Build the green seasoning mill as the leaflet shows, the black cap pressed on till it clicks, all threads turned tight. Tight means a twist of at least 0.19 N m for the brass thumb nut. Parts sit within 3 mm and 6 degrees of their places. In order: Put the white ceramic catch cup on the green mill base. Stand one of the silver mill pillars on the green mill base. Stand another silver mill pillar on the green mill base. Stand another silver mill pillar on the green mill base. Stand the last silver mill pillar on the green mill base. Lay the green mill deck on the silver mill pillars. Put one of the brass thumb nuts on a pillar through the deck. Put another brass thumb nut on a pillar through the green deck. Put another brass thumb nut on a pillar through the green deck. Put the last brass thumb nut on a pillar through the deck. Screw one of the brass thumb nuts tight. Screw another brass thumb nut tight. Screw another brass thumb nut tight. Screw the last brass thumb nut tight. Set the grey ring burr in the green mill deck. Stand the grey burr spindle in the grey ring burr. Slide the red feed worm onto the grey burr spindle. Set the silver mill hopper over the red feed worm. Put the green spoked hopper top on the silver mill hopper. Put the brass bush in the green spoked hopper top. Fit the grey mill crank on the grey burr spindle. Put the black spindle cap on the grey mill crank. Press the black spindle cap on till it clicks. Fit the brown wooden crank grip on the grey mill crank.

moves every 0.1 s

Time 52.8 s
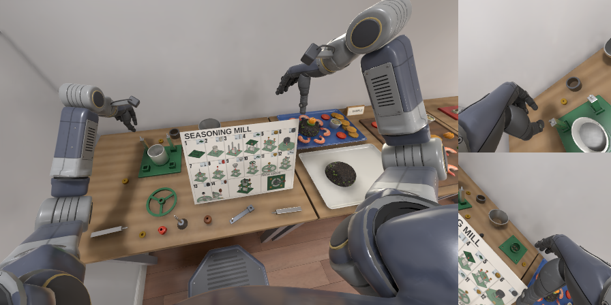C552 R549564359501600499458501591096t515488623i521606624m504606625r487607622l472604602e607565301 L402601367495600502519503402011t515472625i515435625m506457574r490460566l478461560e401592275

B478475500
L506495495 B470466500
B464459500
B460456500
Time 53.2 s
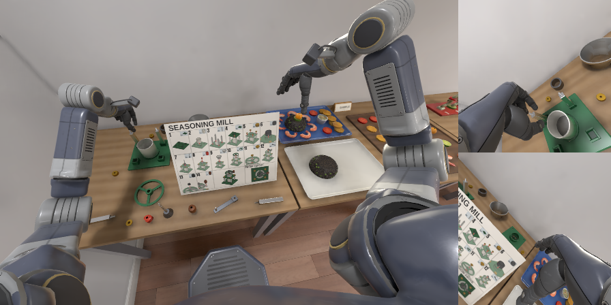C552 R550563359500600500458500591096t515488623i521606624m504606625r487607622l472604602e604565303 L402600367495600503519504402011t515472625i515435625m506457574r490460566l478461560e398592277

B460456500
B462457501
B467462501
B472469500
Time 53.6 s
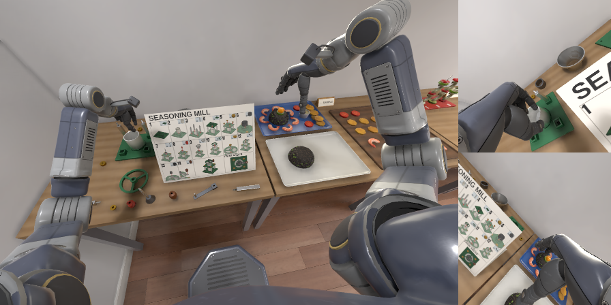C551 R549563360500600500458500591096t515488623i521606624m504606625r487607622l472604602e605565303 L401600368494600503519504402011t515472625i515435625m506457574r490460566l478461560e400592276

B480477500
B489487500
hold
hold
